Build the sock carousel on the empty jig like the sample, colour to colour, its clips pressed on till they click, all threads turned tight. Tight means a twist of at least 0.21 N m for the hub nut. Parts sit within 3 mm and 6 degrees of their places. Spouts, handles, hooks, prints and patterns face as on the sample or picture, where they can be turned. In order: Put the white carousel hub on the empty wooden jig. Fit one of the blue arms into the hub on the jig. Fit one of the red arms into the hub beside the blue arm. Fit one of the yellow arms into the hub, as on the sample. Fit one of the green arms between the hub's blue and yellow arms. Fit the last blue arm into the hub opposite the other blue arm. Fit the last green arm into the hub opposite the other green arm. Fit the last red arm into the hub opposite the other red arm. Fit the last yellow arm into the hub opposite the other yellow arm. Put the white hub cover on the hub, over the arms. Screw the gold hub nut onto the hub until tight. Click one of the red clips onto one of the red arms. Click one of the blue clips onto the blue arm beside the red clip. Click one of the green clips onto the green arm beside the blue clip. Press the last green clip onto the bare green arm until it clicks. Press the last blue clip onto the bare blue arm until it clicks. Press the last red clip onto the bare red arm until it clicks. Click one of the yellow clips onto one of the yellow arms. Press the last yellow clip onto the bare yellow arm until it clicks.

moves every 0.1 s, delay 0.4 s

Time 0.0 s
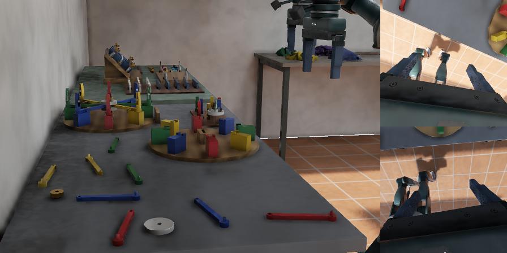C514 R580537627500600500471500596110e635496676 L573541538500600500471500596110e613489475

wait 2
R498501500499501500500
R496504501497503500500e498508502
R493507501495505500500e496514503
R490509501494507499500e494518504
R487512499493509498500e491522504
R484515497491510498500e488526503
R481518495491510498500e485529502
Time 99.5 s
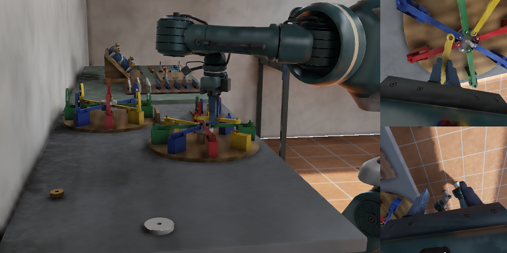C514 R590567679500600500599500515069e664515664 L517583601501600500546500589011e488518533

L500503500500501500500
hold
L500500500
L500501500
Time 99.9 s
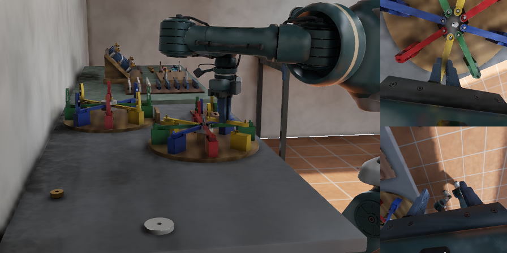C514 R590567679500600500599500515069e664515664 L523587604501600499560500580011e489520537

L500503500
L500506500
L500508500
L500508500
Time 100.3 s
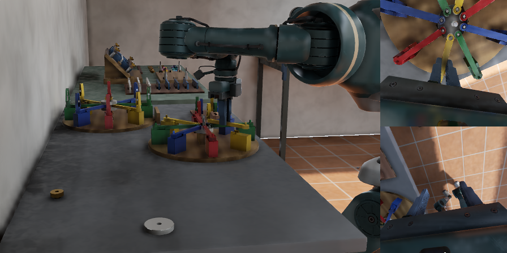C514 R590567679500600500599500515069e664515664 L523587604501600499560500580011e489520537

L500507500
L499506500
L499504500
hold
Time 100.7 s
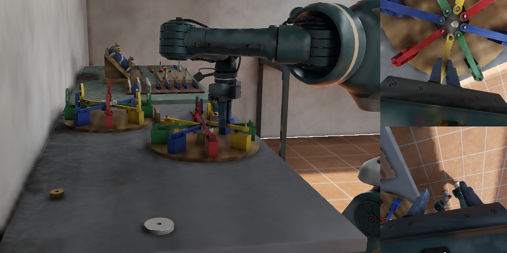C514 R590567679500600500599500515069e664515664 L523590604501600499560500580011e489522538

hold
hold
L500500500500500500510
hold
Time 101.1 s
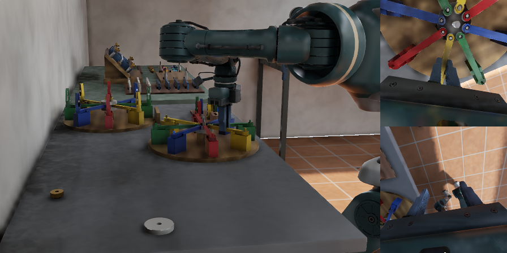C514 R590567679500600500599500515069e664515664 L523592604501600499560500580011e489523538

hold
hold
hold
hold
L500489499500499500500
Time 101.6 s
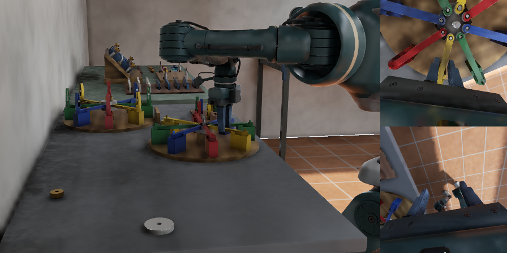C514 R590567679500600500599500515069e664515664 L523592604501600499560500580021e489523538

L499479495500497500500
L494478479500493500500
L489485461500490500540
L485492449500488500540
L484497446500487500540e500497440
L483500444500487500540
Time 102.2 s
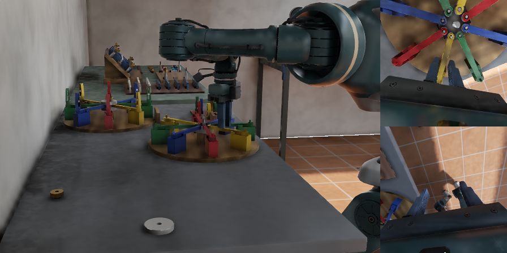C514 R590567679500600500599500515069e664515664 L522587602501600500558500582021e488520534

L484500445499488500533
L484500445499487500500
L483500445499487501500
L484501445500487500500
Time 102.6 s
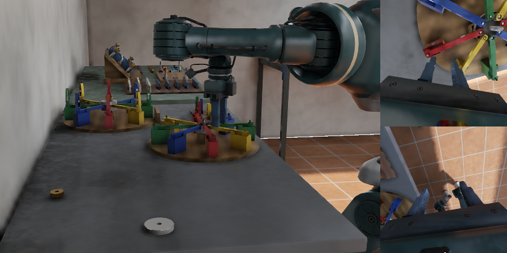C514 R590567679500600500599500515069e664515664 L516584581501600500542499591043e487519508

L484501444499488500500
L483500444499488500500
L483500444499487500500
L484500445499487500500e549507454
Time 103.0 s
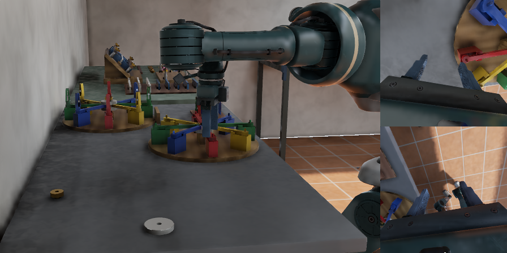C514 R590567679500600500599500515069e664515664 L508584559500600500525500597072e496522481

L484500445499487500500e550509461
L484500445500487500500
L484500444499487500500
L484500444499488501500
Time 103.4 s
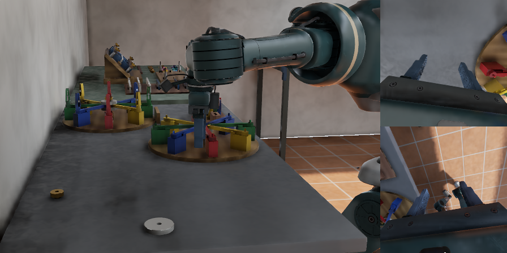C514 R590567679500600500599500515069e664515664 L501584536501600500507500600072e515525459

L484500445499488501500e538503486
L484500445500487500500e533504490
L484501445500487500500e529502492
L484506445500487500500e522500495
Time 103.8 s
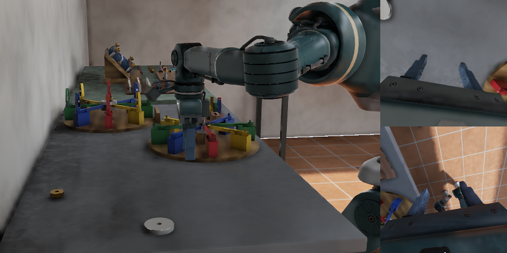C514 R590567679500600500599500515069e664515664 L494584513501600500488500599072e534526447

L485512447499488500500e516503497
L487523455499488500500
L489532464499488500500
L493532479500491500500
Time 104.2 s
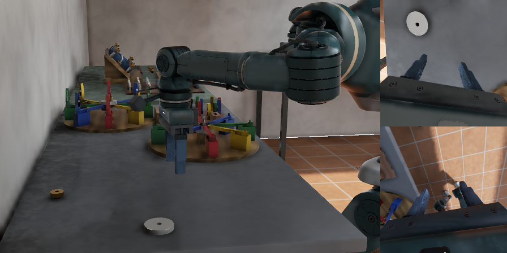C514 R590567679500600500599500515069e664515664 L487584490501600501471499596072e547527443

L497526491500494501500e499508501
L500514499
L501505500
hold
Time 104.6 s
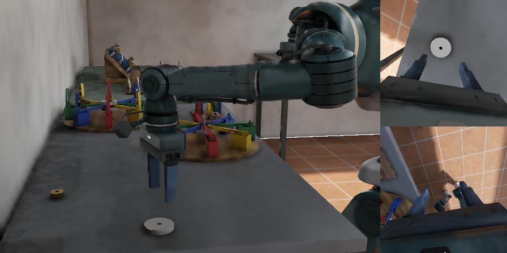C514 R590567679500600500599500515069e664515664 L481593474501600501456500590072e549529443

L500500500
L500501500
L500508501
L499515501500499499491
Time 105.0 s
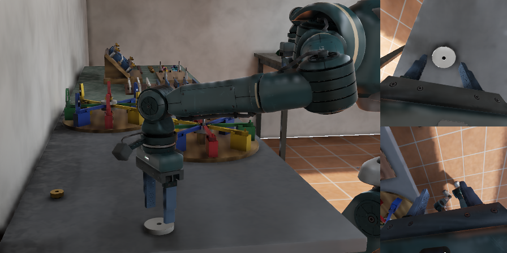C514 R590567679500600500599500515069e664515664 L481600472500600501452499587072e549531443

L499517500
L500514500
L501508500
hold
hold
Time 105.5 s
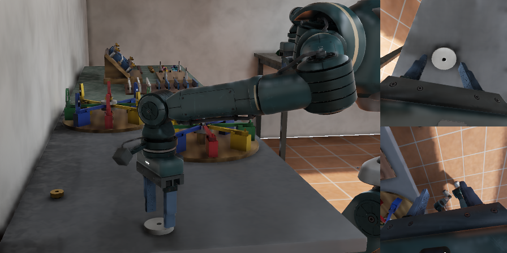C514 R590567679500600500599500515069e664515664 L481603472501600501451500587071e548531443

L500500500500500500484
hold
hold
hold
